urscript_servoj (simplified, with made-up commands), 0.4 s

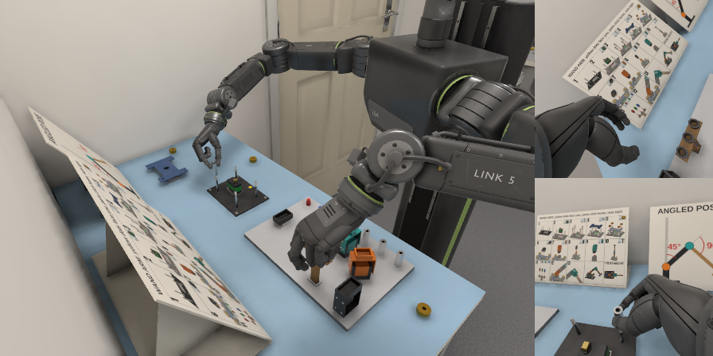R joints 84 52 -96 95 108 -26 30, 578 -107 84, -14 68 -72, 97 23 2, 3, tips 13 28 104, 13 49 106, 5 37 57, -9 34 51, -18 34 46. L joints 131 82 -123 123 73 -65 44, 473 337 153, 0 1 -100, -100 1 0, 33, tips 13 -16 104, 20 -62 105, 6 -62 106, -8 -34 55, -18 -33 50. Torso joints 571. Base. Camera 634 656 557, -21 -79 -57, -96 29 -4
right: servoj([1.4747, 0.9034, -1.6824, 1.6540, 1.8770, -0.4568, 0.5314])
right: rq_move(246)
right: set_thumb([0.013, 0.028, 0.104])
right: set_index([0.013, 0.049, 0.106])
right: set_middle([0.005, 0.037, 0.057])
right: set_ring([-0.009, 0.034, 0.051])
right: set_little([-0.018, 0.034, 0.046])
left: servoj([2.2783, 1.4311, -2.1552, 2.1404, 1.2753, -1.1320, 0.7659])
left: rq_move(152)
left: set_thumb([0.013, -0.016, 0.104])
left: set_index([0.020, -0.062, 0.105])
left: set_middle([0.006, -0.062, 0.106])
left: set_ring([-0.008, -0.034, 0.055])
left: set_little([-0.018, -0.033, 0.050])
set_torso([0.571])
set_base([0.000, 0.000, 0.0000])

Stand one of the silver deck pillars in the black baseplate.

right: servoj([1.4029, 0.8864, -1.6757, 1.6228, 1.8821, -0.4151, 0.4735])
right: rq_move(253)
right: set_thumb([0.013, 0.034, 0.103])
right: set_index([0.014, 0.043, 0.104])
right: set_ring([-0.009, 0.035, 0.050])
right: set_little([-0.017, 0.034, 0.045])
left: set_index([0.019, -0.062, 0.106])
left: set_ring([-0.008, -0.034, 0.056])
left: set_little([-0.018, -0.033, 0.049])
set_base([0.000, 0.000, -0.0004])
